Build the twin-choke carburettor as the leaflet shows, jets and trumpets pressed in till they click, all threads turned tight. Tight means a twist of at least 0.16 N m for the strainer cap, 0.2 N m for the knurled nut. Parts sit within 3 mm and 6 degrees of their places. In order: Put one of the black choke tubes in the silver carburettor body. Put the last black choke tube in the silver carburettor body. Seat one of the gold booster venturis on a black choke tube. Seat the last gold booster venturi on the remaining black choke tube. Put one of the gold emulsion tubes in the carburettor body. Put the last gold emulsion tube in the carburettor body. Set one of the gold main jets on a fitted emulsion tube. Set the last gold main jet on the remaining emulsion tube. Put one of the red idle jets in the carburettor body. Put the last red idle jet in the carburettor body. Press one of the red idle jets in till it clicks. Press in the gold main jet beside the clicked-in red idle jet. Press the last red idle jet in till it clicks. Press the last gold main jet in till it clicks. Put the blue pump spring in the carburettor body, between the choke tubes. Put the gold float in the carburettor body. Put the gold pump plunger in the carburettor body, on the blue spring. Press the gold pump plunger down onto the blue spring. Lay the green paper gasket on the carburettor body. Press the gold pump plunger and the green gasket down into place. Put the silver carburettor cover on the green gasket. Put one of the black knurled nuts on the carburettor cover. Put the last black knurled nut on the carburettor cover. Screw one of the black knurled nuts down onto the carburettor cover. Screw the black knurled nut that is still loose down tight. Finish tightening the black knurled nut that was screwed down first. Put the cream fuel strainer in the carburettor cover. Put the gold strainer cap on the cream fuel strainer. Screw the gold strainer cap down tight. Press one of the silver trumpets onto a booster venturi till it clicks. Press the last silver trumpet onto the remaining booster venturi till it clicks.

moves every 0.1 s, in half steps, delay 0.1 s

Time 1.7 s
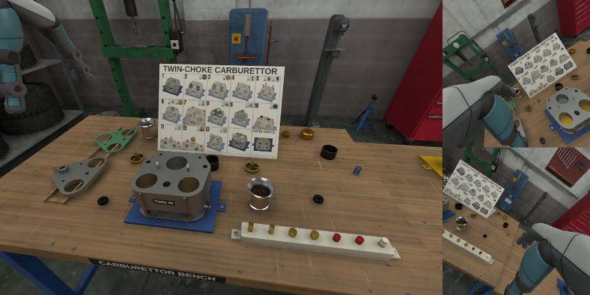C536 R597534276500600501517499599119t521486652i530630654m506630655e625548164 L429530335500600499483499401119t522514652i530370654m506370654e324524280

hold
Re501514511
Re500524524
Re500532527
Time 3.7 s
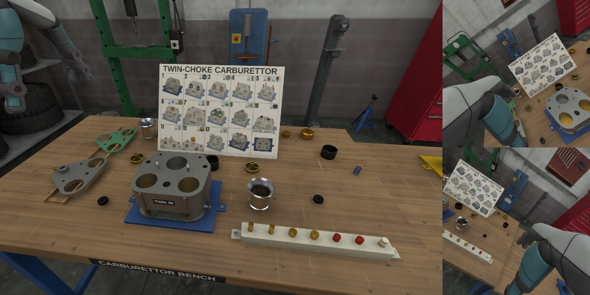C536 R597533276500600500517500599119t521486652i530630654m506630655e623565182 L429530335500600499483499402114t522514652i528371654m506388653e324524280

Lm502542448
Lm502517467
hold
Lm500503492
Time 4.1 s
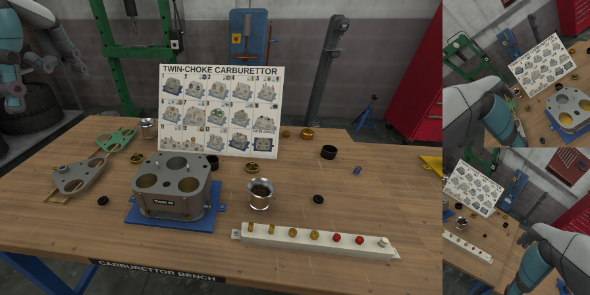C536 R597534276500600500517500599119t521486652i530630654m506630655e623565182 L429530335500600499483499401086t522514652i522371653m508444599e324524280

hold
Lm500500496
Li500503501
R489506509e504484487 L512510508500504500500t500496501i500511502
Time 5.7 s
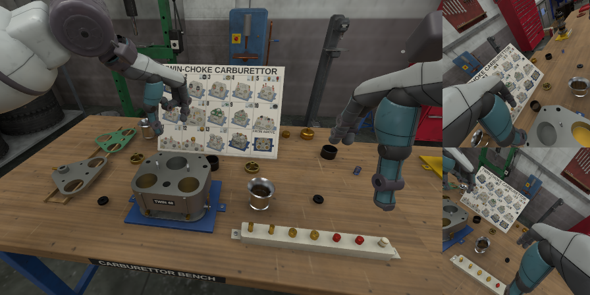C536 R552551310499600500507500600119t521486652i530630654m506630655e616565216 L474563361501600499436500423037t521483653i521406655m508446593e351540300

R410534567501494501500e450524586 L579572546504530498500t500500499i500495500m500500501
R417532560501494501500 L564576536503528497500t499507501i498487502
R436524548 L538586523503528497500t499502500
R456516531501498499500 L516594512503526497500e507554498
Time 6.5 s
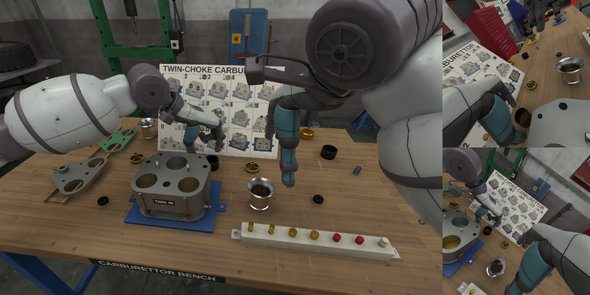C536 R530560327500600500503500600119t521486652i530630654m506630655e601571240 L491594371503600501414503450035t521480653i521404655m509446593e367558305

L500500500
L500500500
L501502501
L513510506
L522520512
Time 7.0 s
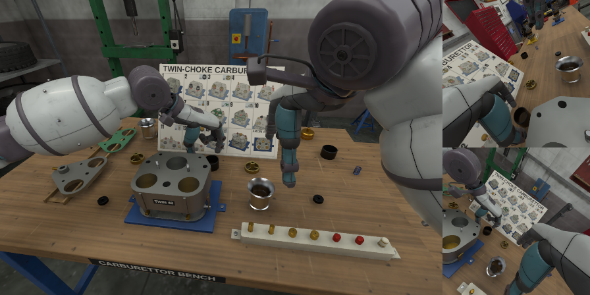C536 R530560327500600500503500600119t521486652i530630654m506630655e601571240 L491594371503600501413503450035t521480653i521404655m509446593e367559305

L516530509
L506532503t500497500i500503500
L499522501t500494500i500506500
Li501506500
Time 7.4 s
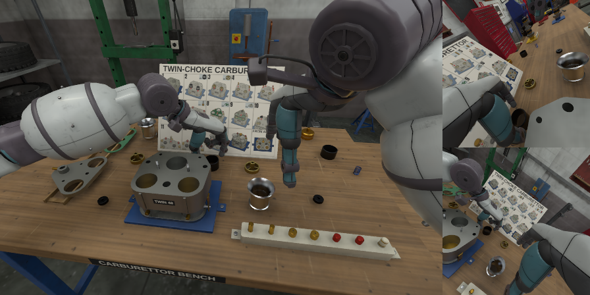C536 R531560327500600500503500600119t521486652i530630654m506630655e601571240 L494600372503600501413503450034t521480653i521404655m509446593e371562305

L500502500t500496500i501506500
Lt500496500i501506500
L500504500t500501500i500501500
Lt500497499i500504499m500500499
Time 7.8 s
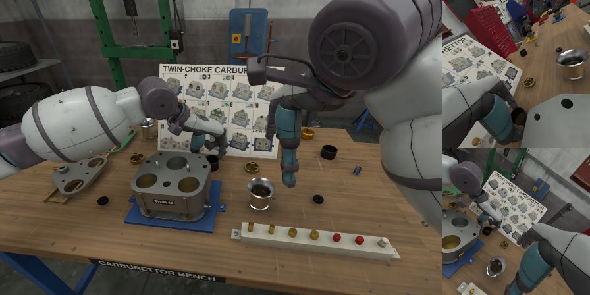C536 R531560327500600500503500600119t521486652i530630654m506630655e601571240 L494601372503600501414503450026t521475653i522411655m509446593e370563305

Lt501492498i501508498m500500496
Lt501488498i501512498
Li501510498m500500496
Li501511498m500500496
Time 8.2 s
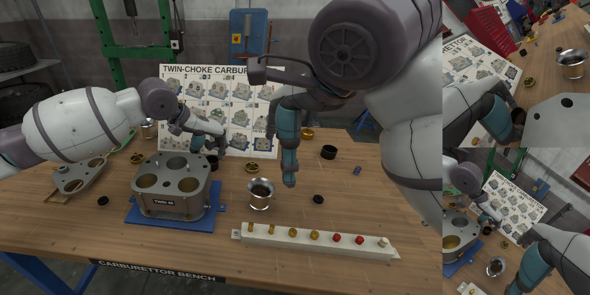C536 R531560327500600500503500600119t521486652i530630654m506630655e601571240 L494601372503600501414503450025t521474653i522412654m509446590e370563305

L500494500500498500500t501485498i502514497m500500496
L500474500500492500500t502478496i503521495m500500496e500480503
L500446497500486500500t502477495i503522494m500500496e500464506
L498414496500476500500t502476494i504524494m500500496e497448506
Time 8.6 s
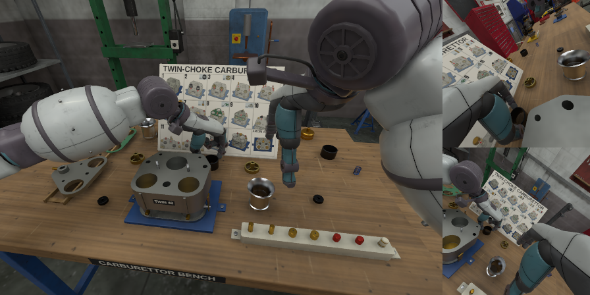C536 R531560327500600500503500600119t521486652i530630654m506630655e601571240 L494600373503600501415503448024t521473653i522412654m509446585e370562305

L495394493500464500500m500500496e497438506
L489388488500458500500e495434503
L482398476500458500500m500499498e487436499
L465418458500460500500e476450494
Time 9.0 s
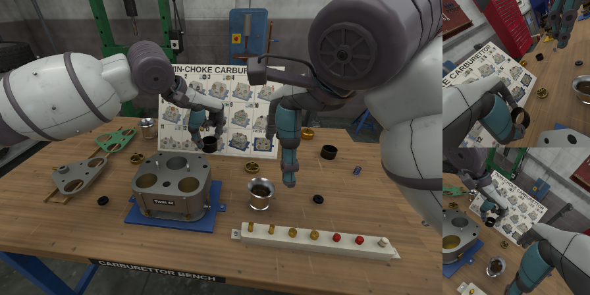C536 R531560327500600500503500600119t521486652i530630654m506630655e601571240 L492579371503600501429503429023t521473653i523413655m509445580e369550306

L450438442500460500500e458462487
L436460427500458500500e445468480
L429474418499458501500
L426486412499458501500
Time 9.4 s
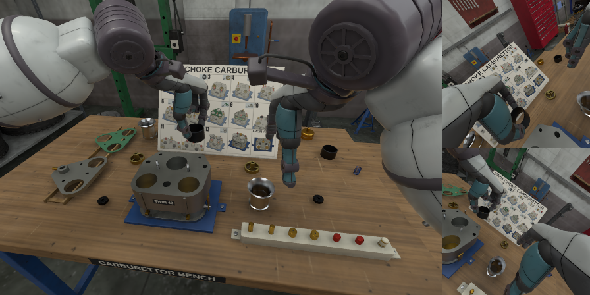C536 R531560327499600500503500600119t521486652i530630654m506630655e601571240 L482566360503600503454503411024t521472653i523412655m509445579e361541303

L426492412499460501500
L427500413499460501500e453482477
L432506420497462503500
L447518436497466503500
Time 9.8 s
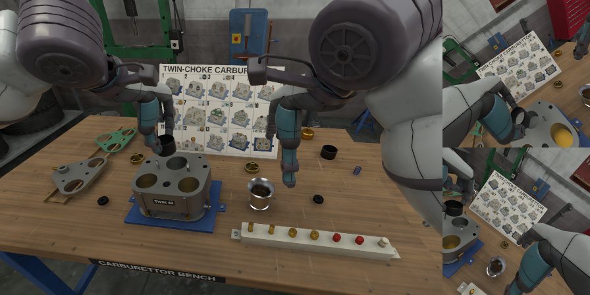C536 R531560327499600500503500600119t521486652i530630654m506630655e601571240 L467564342502600504482504402024t521472653i523412655m509445579e349538298

L464530457497470503500
L480542477496476502500
L492542491496482502500
L500528497497490503500
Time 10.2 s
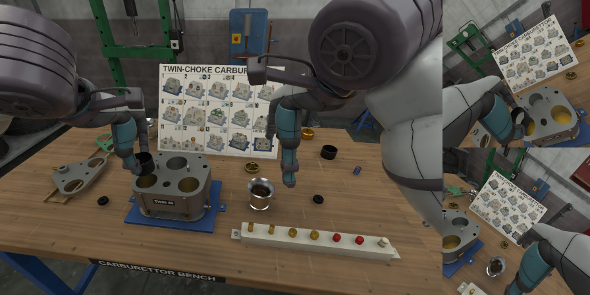C536 R531560327500600500503500600119t521486652i530630654m506630655e601571240 L458569332501600504505504400024t521472653i523412655m509445579e345539296

hold
hold
hold
L500508500499500501500
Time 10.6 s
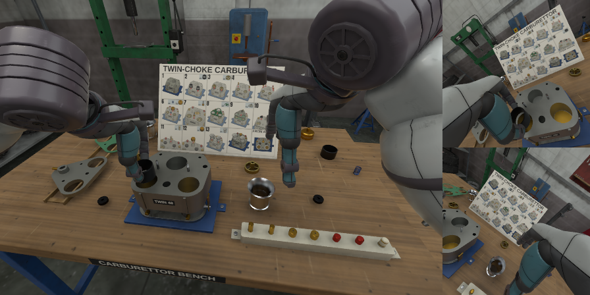C536 R531560327500600500503500600119t521486652i530630654m506630655e601571240 L458572331500600503509503400024t521472653i523412655m509445579e346541297

L500514500496500502500
L500516500
L500512500e496502499
L500512500e499498499
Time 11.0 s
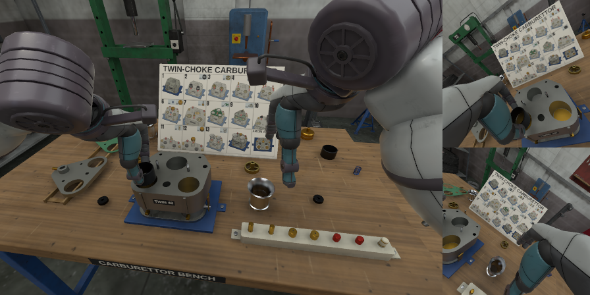C536 R531560327500600500503500600119t521486652i530630654m506630655e601571240 L458574331499600501509501400024t521472653i523412655m509445579e347542297

L500508500
L500506500t503477495i503524494m500500499
hold
hold
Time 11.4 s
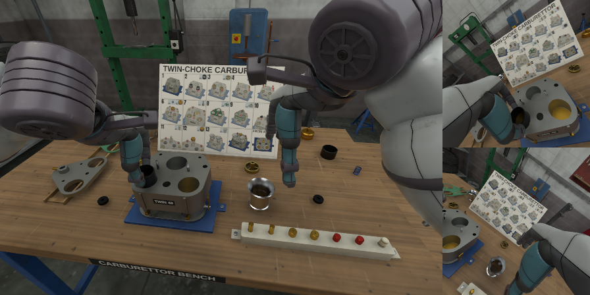C536 R531560327500600500503500600119t521486652i530630654m506630655e601571240 L458576331499600501509501400024t521472653i523412655m509445579e346542297

hold
L500506500t501488498i501512498
L501512499501500499500t499500500i501500500
L501512499t500501500i500499500
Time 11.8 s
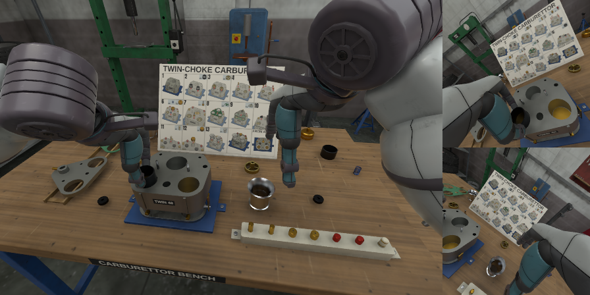C536 R531560327500600500503500600119t521486652i530630654m506630655e601571240 L458577331499600501509501400024t522473653i522413655m509445578e346542297

hold
Lt500501500i500500499
Li500499500
Lt500504500i499495500m500500501
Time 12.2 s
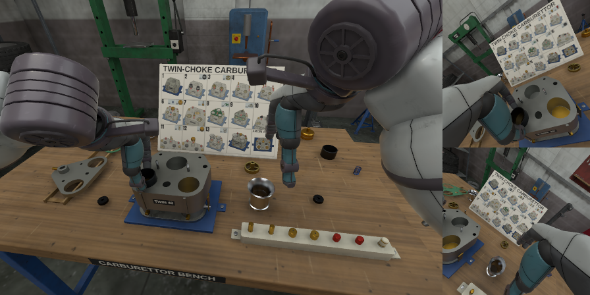C536 R531560327500600500503500600119t521486652i530630654m506630655e601571240 L458578331500600501509501400027t522475653i522410655m509445578e346543297

Lt500507500i499492500m500501507
Lt500505500i499494500m500502509
Li500498500m500502509
Lm500500507
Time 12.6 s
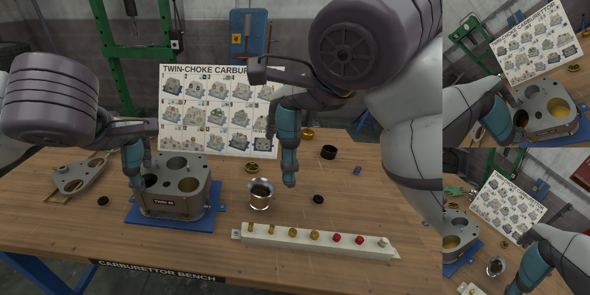C536 R531560327500600500503500600119t521486652i530630654m506630655e601571240 L458578331500600501509501400035t521480653i521404655m509446584e346543297

Ri499500500m500492500 Lm500499505
Ri496500500m500468494 Lm500499504
Ri493500499m501438471
Ri493500499m502436445
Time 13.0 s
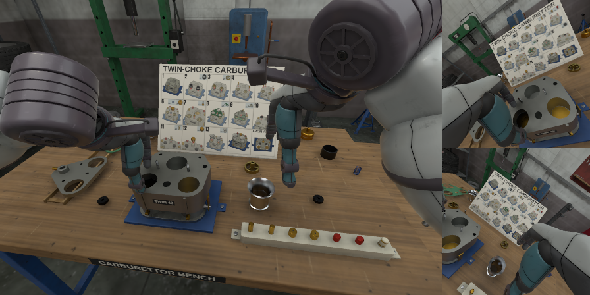C536 R531560327500600500503500600117t521486652i529629654m506619654e601571240 L458578331500600501509501400036t522481653i522404655m509446592e346543297

Rm502459451
hold
Rm501497491
Rm501499493
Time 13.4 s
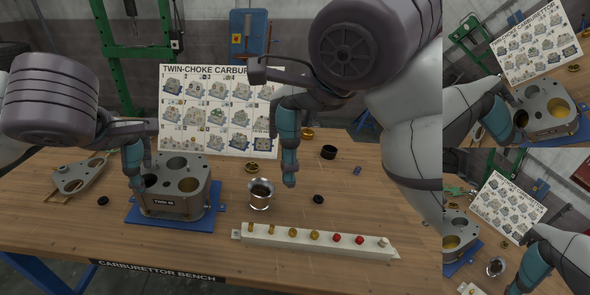C536 R531560327500600500503500600086t521486652i522629653m508555600e601571240 L458578331500600501509501400036t522481653i522404655m509446593e346543297

hold
hold
R518510516501504501500t500502501i500491502 L499476501500502500500t500497500i500503500
R537522536501510501500t500506501i500487502 L496452502500504500500t500495500i500505500
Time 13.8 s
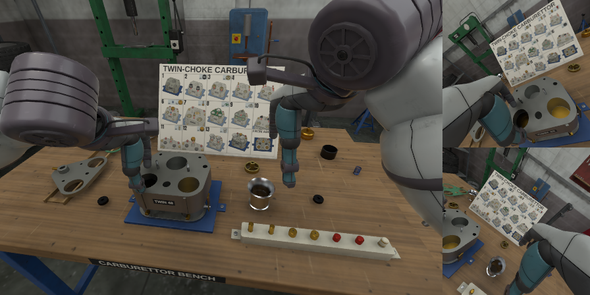C536 R531560327500600500503500600085t521486652i522629653m509555593e601571240 L458578331500600501509501400036t522481653i522404655m509446593e346543297

R560534556500516500500t500509501i500485501 L483444504500508500500t500495500i500505500
R575542569500520500500t500511501i500488500 L462454509499512501500t500495500i501505500e459478477
R581544578501522499500t500511501i500490500 L426466517499514501500t500496500e425484455
R582544579504522498500i500490500 L395474524500516500500t500501500i500501500e401496433
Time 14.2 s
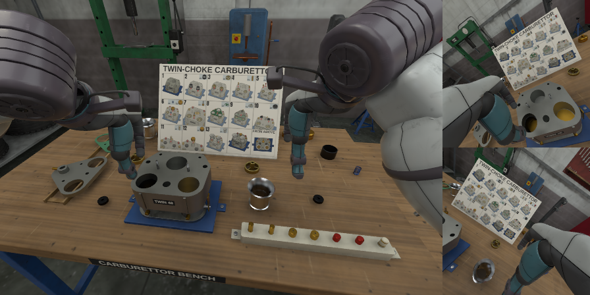C536 R542566338499600500513500599069t522494654i522613654m509554593e602574238 L454568332499600501504501400028t522476653i522409655m509446593e342539295

R582544579504522498500t500504498i500489500 L378476528499518499500t500495499i500507499m500500499e392506420
R584546577503522497500t500506499i500489500 L376480528497518500500t500499500i500501500m500500501e396510415
R584546580503524497500t500509499i500495500 L378480528497518500500t500496500i500503500m499500500e406506413
R584548580504524498500t500510500i500496500 L388482526499516499500t499500500i500498500m500500501e419504417
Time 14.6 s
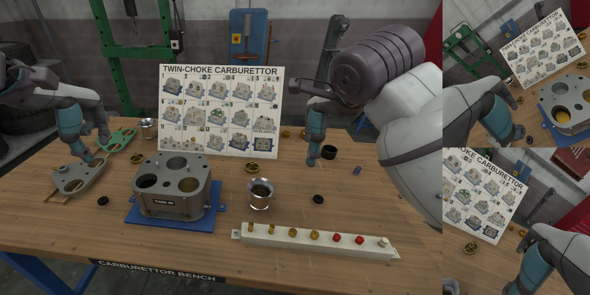C536 R560575354499600501529499596053t522504653i522600654m509554593e601575239 L430563338499600501491501400022t522472653i522414654m509446592e321539279

R585546579504522498500t500511500 L411484522500512500500
R585546579504522498500t500501500i500499500 L439490515500510500500
R582544579504522498500t500512500i501487499m500500498 L469496507
R576544574503522497500t500501500i499500500m499500500e472496534
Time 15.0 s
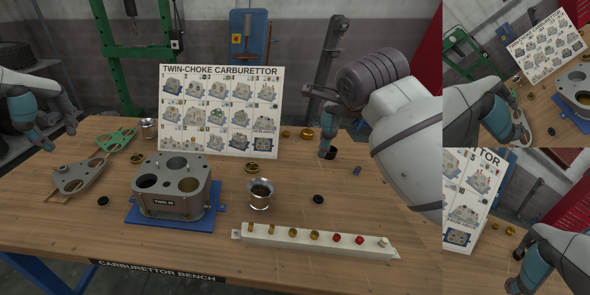C536 R578585371499600502544499590040t522515653i522596654m509554593e596576244 L412560342500600500481500402023t521472653i523412654m509446593e308540266

R560536556504518496500t499504500e479492530
R539526537504512496500t499500500m500500501
R521512519504506498500t500502500 L501498499
hold
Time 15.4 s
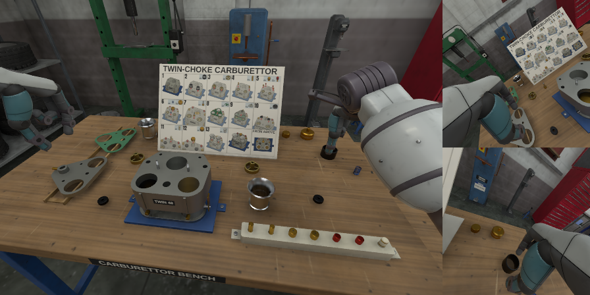C536 R591593383501600502555498583036t521518653i521596654m508554593e591575251 L410560343500600500480500402023t521472653i523412654m509446593e307540265

hold
hold
R503510511500502497500
R508522518
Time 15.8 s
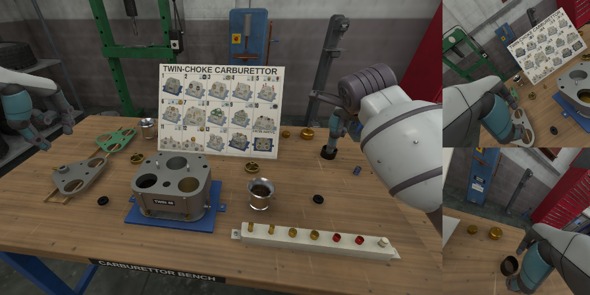C536 R592593384501600504556497583035t521520653i521596654m509554593e591576251 L410560343500600500480500402023t521472653i523412654m509446593e307540265

R505532515
R504534504t500502500i500498500
R501524499t500505500i501495500
R501510499
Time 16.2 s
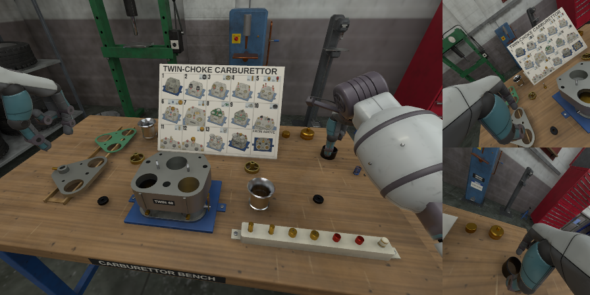C536 R593599386502600503556496582035t521520653i521596654m509554593e589577252 L410560343500600500480500402023t521472653i523412654m509446593e307540265

Rt500504500i501495500
R499502501t500504500i500496500
Ri500496500
R500502500t500499500i499500500
